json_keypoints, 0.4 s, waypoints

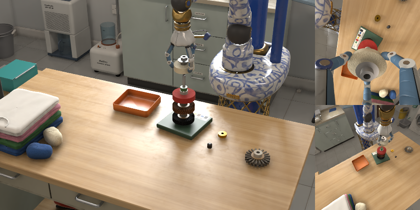R 479 -95 285, -3 5 -100, 98 -21 -3, 75, tips 0 -49 147, 39 21 147, -38 21 146. Base. Camera 2023 522 1105, -77 -37 -52, -42 91 -2
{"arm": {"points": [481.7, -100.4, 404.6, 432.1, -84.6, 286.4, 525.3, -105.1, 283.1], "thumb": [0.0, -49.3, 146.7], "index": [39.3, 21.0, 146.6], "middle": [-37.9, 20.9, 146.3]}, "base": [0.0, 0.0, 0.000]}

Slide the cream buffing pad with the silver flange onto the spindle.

{"arm": {"points": [481.6, -101.2, 374.2, 439.2, -87.0, 255.7, 517.8, -104.3, 252.9], "thumb": [0.0, -44.3, 145.7], "index": [33.3, 17.0, 145.6], "middle": [-32.9, 17.9, 145.3]}, "base": [0.1, 0.0, 0.000]}
